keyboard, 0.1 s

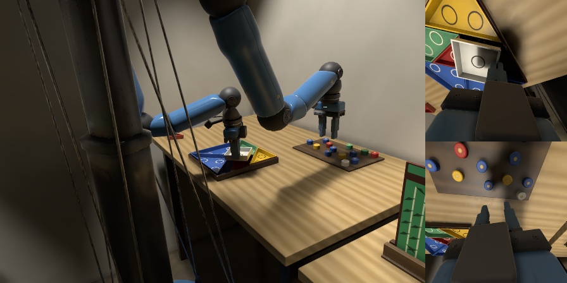R 394 376 1059, 0 100 0, 66 0 -75, 35. L 48 421 1040, 3 99 11, -32 11 -94, 2. Base. Camera 485, -3 33 94, 100 9 0

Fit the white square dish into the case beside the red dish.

L> x2
